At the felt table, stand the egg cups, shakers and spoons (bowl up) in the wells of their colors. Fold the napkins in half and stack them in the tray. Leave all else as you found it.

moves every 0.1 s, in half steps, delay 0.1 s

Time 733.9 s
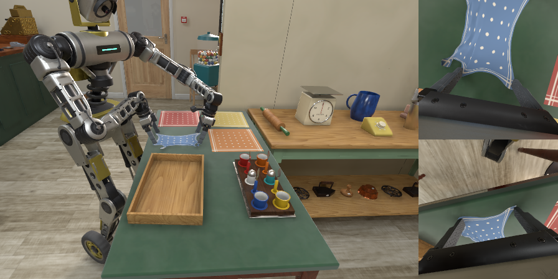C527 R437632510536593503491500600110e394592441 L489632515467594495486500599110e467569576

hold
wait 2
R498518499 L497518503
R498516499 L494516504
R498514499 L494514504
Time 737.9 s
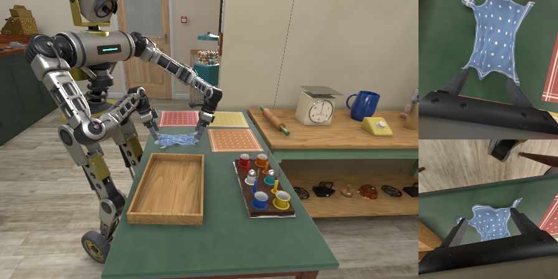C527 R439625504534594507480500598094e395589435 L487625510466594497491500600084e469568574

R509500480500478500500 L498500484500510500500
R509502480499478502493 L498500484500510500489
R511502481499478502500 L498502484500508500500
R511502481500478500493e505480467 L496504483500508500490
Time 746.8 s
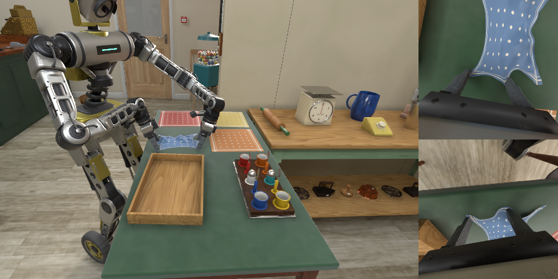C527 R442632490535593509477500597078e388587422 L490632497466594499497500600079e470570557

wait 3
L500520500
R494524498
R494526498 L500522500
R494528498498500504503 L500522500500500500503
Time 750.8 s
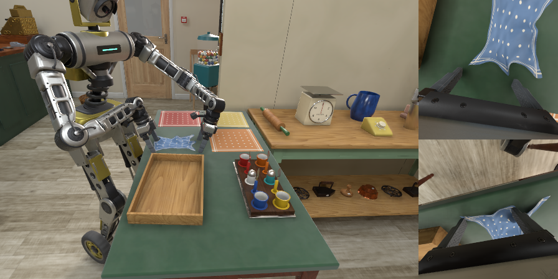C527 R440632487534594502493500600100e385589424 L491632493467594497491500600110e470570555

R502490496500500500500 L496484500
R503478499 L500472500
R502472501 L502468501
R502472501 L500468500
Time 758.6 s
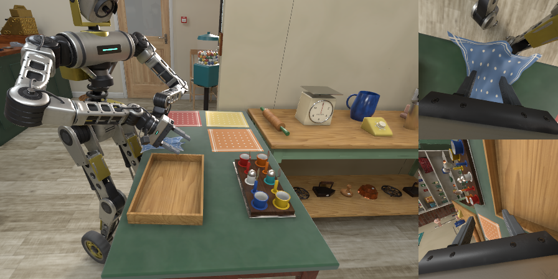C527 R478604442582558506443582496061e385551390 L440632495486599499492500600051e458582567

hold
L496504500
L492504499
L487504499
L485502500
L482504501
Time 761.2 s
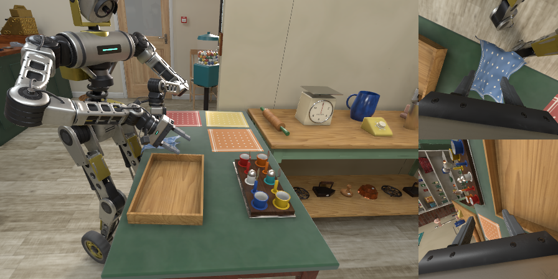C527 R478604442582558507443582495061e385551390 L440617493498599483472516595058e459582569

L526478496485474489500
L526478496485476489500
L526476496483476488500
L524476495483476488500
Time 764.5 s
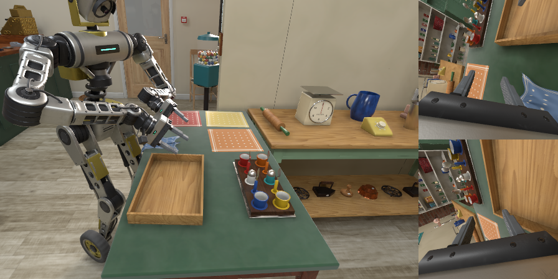C527 R475605444581558507442582496061e382551392 L471605488579554469442582495058e440592574

B449500499
B442500499
B437500500
B435500500
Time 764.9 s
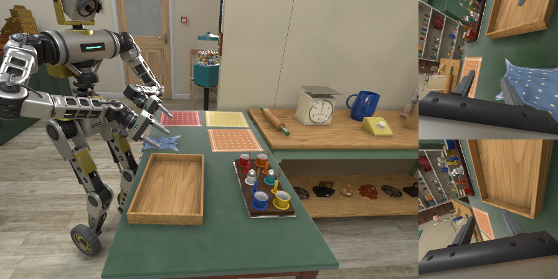C527 R454605454581558506443582496061e363551401 L450605498579553469443582495058e422592583

B436500499
B439500499
B445500500
B453500500
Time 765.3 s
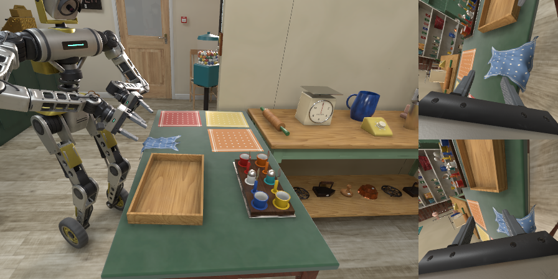C527 R429604466582557506443582496061e338551413 L426605510579553469443582495058e397592595

B463500500
B474500500
B486500500
hold
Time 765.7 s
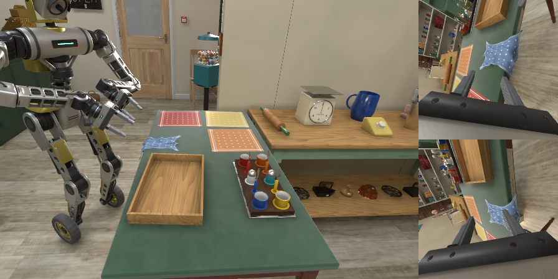C527 R416604473582557506443582496061e323551421 L413605517579553469443582495058e382592603

hold
hold
hold
hold
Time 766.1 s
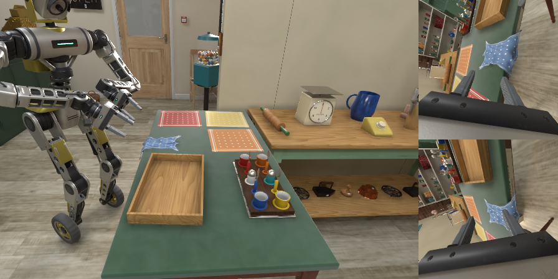C527 R416604473582558506443582496061e323551421 L413605517579553469443582495058e381592603

hold
R508504508500500500497 L499502502
R517508516499500502496 L499504502
R526512526 L498508504
R530516531499500502500 L496510505
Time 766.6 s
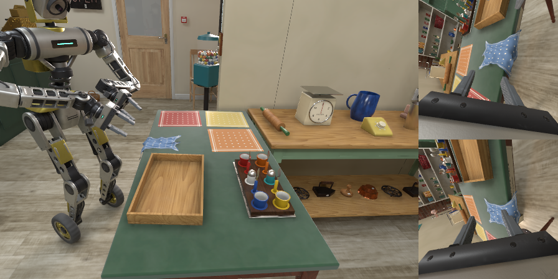C527 R418605475581558506442582496057e325551423 L412605517579553469443582495058e381592604

R533518534501500503500 L496510505
R536518537501500503496 L496510505
R536518537499500502500 L496512505
R534518537498500504500 L496512505
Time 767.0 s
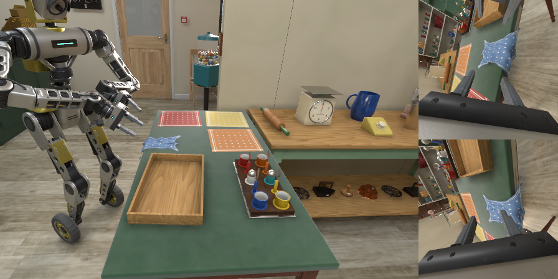C527 R425609482580559506441581496053e334555429 L412607518579553469443582495058e380592605

R535518535 L496510505
R537518536501500503497 L496512505
R535522535 L495516507
R534526532499500502500 L492522509
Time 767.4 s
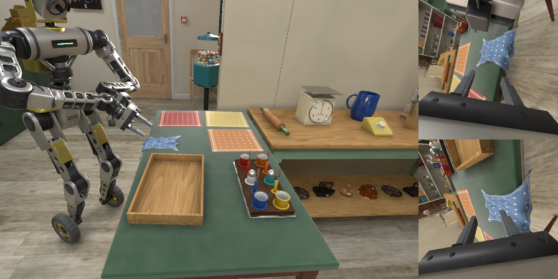C527 R433613490579561506439579495050e342558437 L411610519579553469443582495058e379592607

R532532527e531512540 L489528515
R528536521 L488534517
R519534512 L487536516
R508528506 L487532514
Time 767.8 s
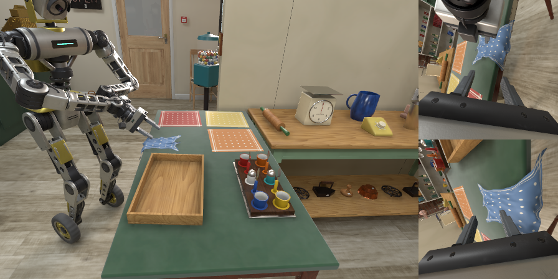C527 R440620496578562506439579495050e348561445 L409616522579553469443582495058e377592610

R502520501 L491526511
R500514500 L494520508
L496510505
hold
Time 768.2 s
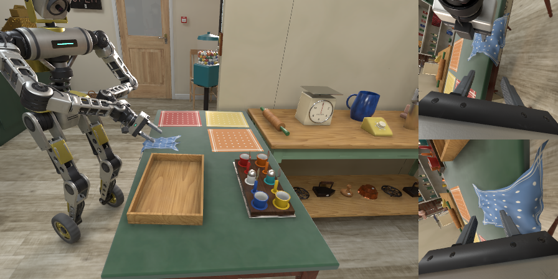C527 R441624497579562506439579495050e349564448 L407621524579553469443582495058e375592613

hold
R500500500
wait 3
R502500501
hold
hold
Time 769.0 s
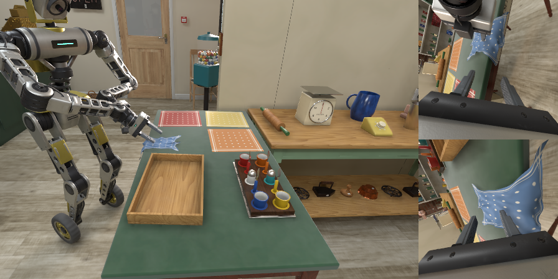C527 R441625497579562506439579495050e349564448 L406622525579553469443582496058e375592613

hold
R500502500
R500508500
R500514500
R500514500
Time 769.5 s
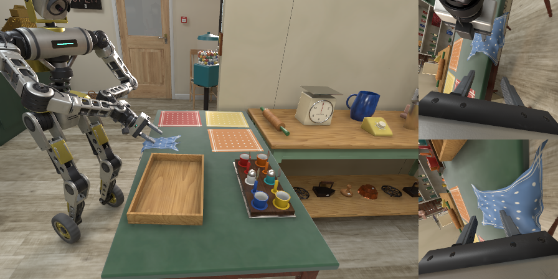C527 R441626497579562506439579495050e349564448 L406622525579553469443582495058e375592613

R498512499
hold
R500510500
R500508500
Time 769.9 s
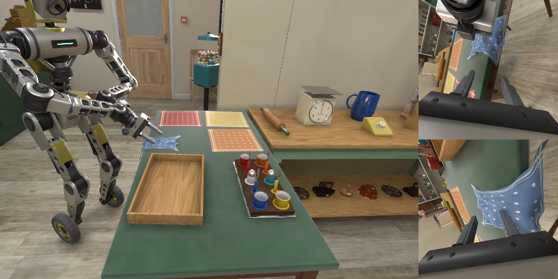C527 R441626497579561506439579495049e349565449 L406622525579553469443582495058e375592613

R498506499
hold
R500506500
R502506501
R504506500
R508506501
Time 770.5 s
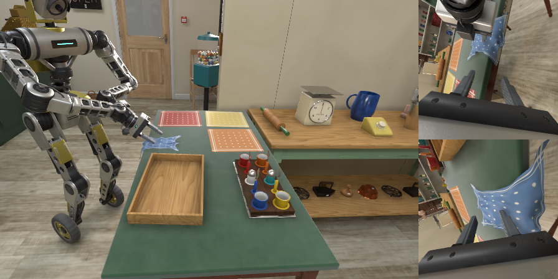C527 R442626497579561506439579495050e349565449 L406622525579553469443582495058e375592613

R511506500
R511506500
R512504498
R512506498
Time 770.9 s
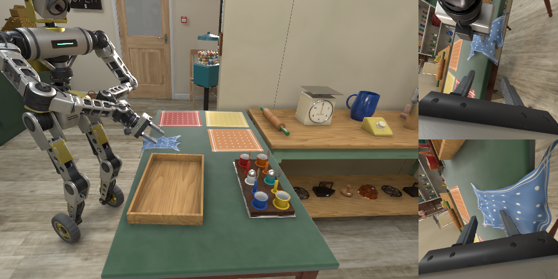C527 R444626497579561506439579495050e350564450 L406622525579553469443582495058e375592613

R512506498
R509506500
R509506500
hold
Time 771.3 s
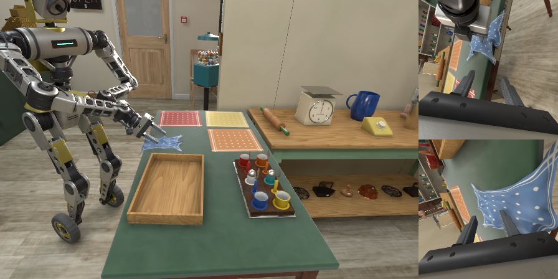C527 R446626497579561506439579495050e351564451 L406622525579553469443582495058e375592613

R503506499
R503506499
hold
hold
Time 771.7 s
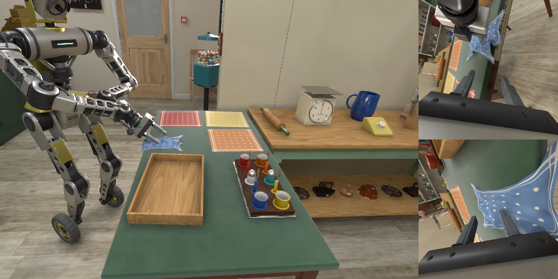C527 R446626497579561506439579495050e352564452 L406622525579553469443582495058e375592613

hold
R498496499
R496492498
R496486498
R496486498
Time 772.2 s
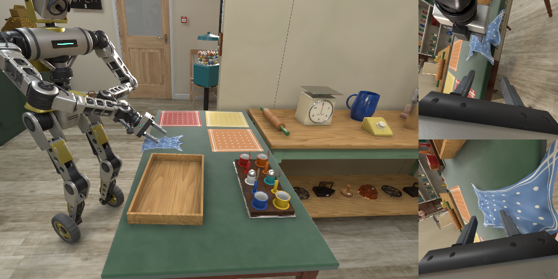C527 R446625497578562506438579495050e351563451 L406622525579553469443582495058e375592613

R498490499
hold
hold
hold
R493498495 L503504499
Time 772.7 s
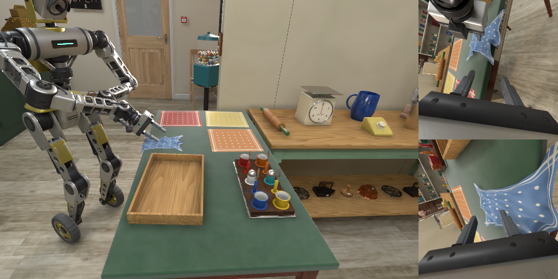C527 R446623497579562506439579495050e351562450 L406622525579553469443582495058e375592613

R487494490501500498504 L503506497
R480492485 L504508495
R474492480502500496500 L504510495
R472488479500500496500 L505512493
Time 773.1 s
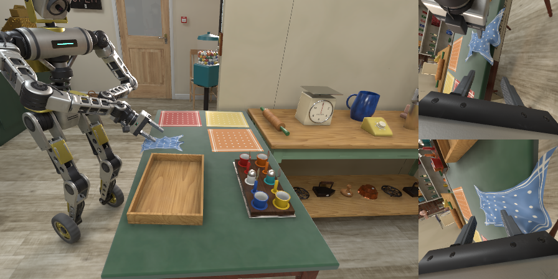C527 R442622494579561506439579495054e349562447 L407623524579553469443582495058e375592613

R470488478500500496505 L505512493500502500500
R470488478 L507512494
R470490478502500496500 L506512496
R471494477 L504510495
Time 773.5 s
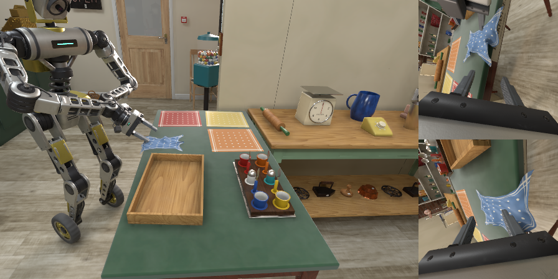C527 R436619490581558506442581496059e343562440 L408626523578553468443582496058e375592612

R469498476 L506508496
R472502475 L506508496
R472504475 L506508496
R472506475 L505508498
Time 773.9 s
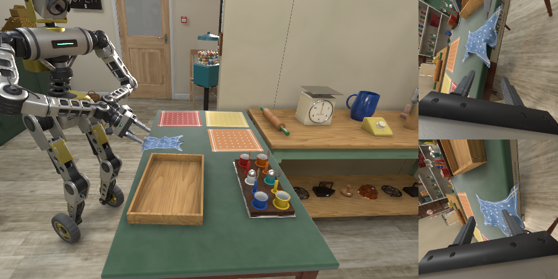C527 R429619484582558507443582496059e336562435 L409628522578553468443582496058e375593611

R472506475 L505508498
R472506475e474494480 L505508498
R472506475e473494482 L506508496
R474512475e471500485 L508508497
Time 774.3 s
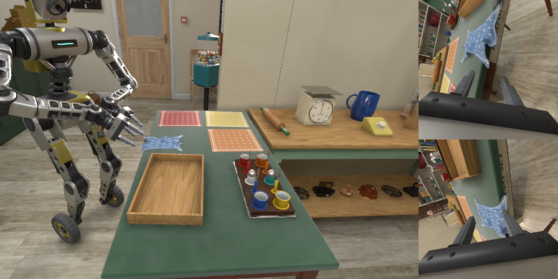C527 R423620479581558507443582496059e330562430 L411630521578553468443582496058e375593611

R476520479e474506491 L508508497
R485528485e483512499 L511510496
R493534491e491516505 L511508496
R500538491 L513508495
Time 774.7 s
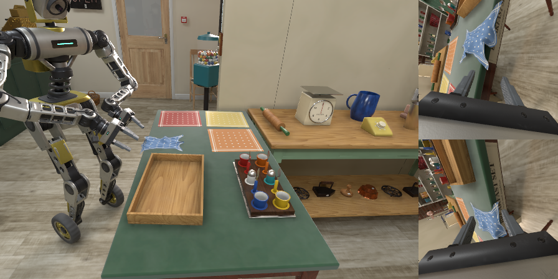C527 R419625475581558507443582496059e325563428 L413631520578553468443582496058e376593610

R501538494 L516508494
R511532496 L521508492
R520526500 L526506490
R530516500 L531502485
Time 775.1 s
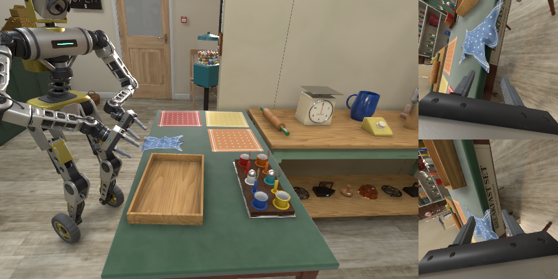C527 R421632474582557507443582496059e324567431 L417633519578553468443582496058e377593608

R534508502 L533500484
R532502501 L531500485
R525500502 L526502490
R521500502 L519500491
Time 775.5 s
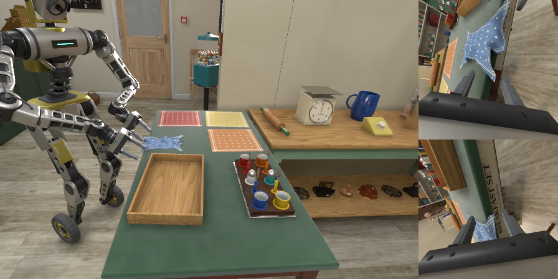C527 R427634474581558507443582496059e329568434 L423633516578553468443582496058e379593605

R515500500 L514500493
hold
L502500501
hold
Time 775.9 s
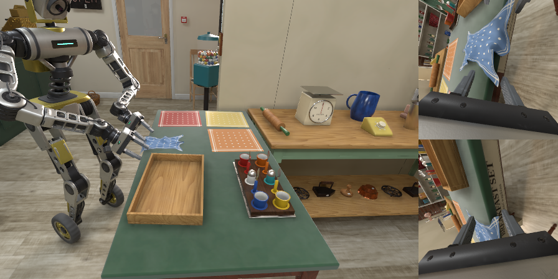C527 R430634474581558507443582496059e332568436 L426633515578553468443582496058e381593603

L500500500
hold
hold
R499502502
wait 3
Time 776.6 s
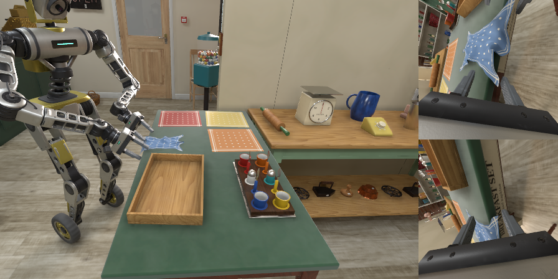C527 R430634474581558507443582496059e332568436 L426633515578553468443582496058e381592604

R501496498 L502496501
R501492498 L503492499
R502488496 L503488499
R503486497 L503486499
R503482497 L504486500
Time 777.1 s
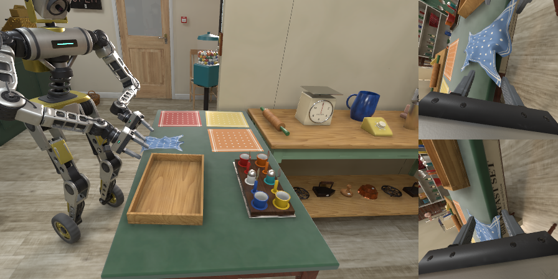C527 R430633474581558507442582496059e332567435 L426632514578553468443582496058e381592604

R503482499498500499495 L502486501500500500495e511494500
R500486500 L500486500
R498488499500500500493 L497490501500500500490
R496492498 L496492500
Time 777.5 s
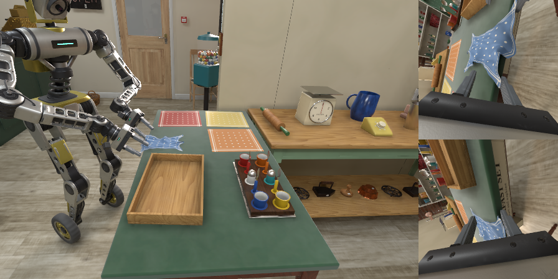C527 R430629474582557506443582495054e332565434 L427629514578553468442582496053e383591604

R496494500500500500492 L496494500500500500492
R496498500 L496498498
R494498498500500500492 L496500500500500500492
R494500499 L494502499
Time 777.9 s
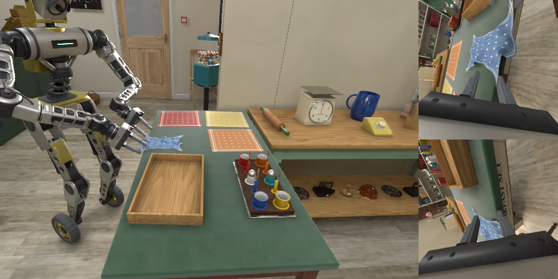C527 R429628474582557506443582495039e332564433 L426628514578553468443582496038e383591604

R494502499500500500491 L494502499500500500492
R496504500 L494504499
R496504500500500500492 L494504499500500500492
R496504500 L494506499
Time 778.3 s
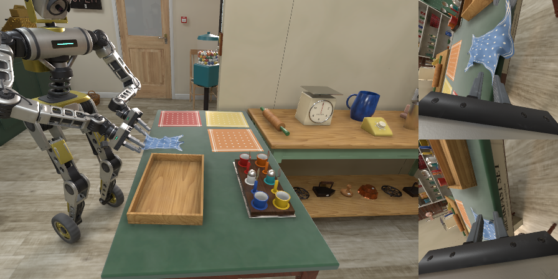C527 R428628473582558506443582495022e331565432 L425628514578553468443582496022e382592604

R494504499500500500494 L494506499500500500494
R494506499 L496506500
R496506500500500500495 L496504498500500500494
R496506498 L496506498
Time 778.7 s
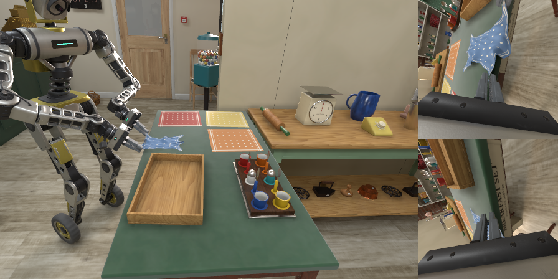C527 R427629473582558506443582495006e330565432 L423629514578553468443582496006e381592604

R496506498 L496506500
R496504498
hold
hold
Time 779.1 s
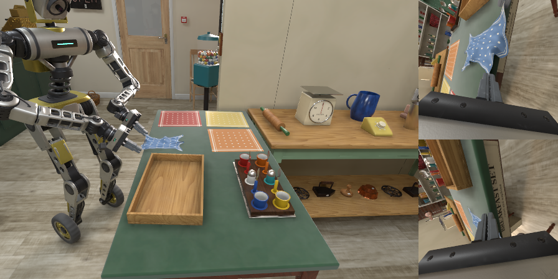C527 R426630473582558506443582495002e329566432 L423630514578553468443582496002e381593604

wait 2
R502488501501500498500 L503490499501500498500
R506476502 L504476500
R508464501 L508462501499500497500
R510456502501500498500e510470487 L510454502499500497500
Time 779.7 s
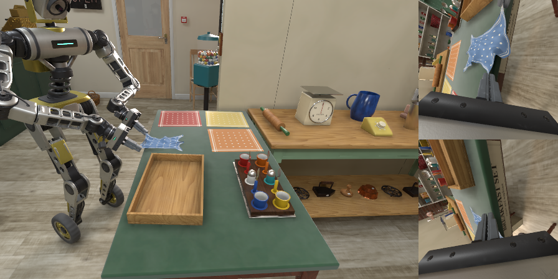C527 R427628473582557506443582496002e329565432 L423628514579553468443582496002e381592604

R511448500500500496500 L511450500502500496500
R511446500 L511448500502500496500
R509448500502500496500 L511446500500500496500
R509448500500500496500 L511446500500500496500
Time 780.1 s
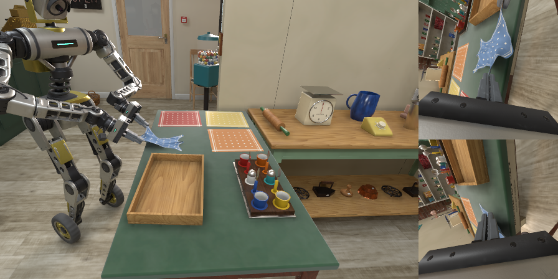C527 R429617474583555506445583496002e331559429 L425617514580551468445583496002e384591604

R507446499500500496500 L509446500
R507444499500502496500 L508446497500500496500e519488491
R508446497500502496500 L508446497501500494500
R508446497502500496500 L507448499
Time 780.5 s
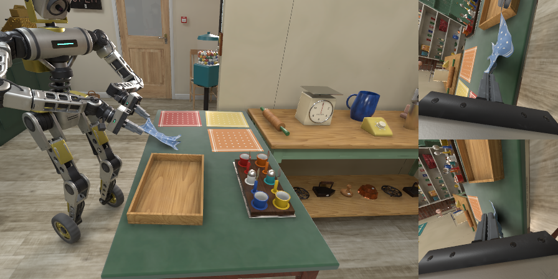C527 R430606473585553506447585496002e331553426 L427606514581549468447585496002e387589603

R506446496502500496500 L505448498500500496500
R503446497500500496500 L504446495
R499448493500502496500 L501446492500502496500
R495448491500502496500e494470489 L498448490501502494500
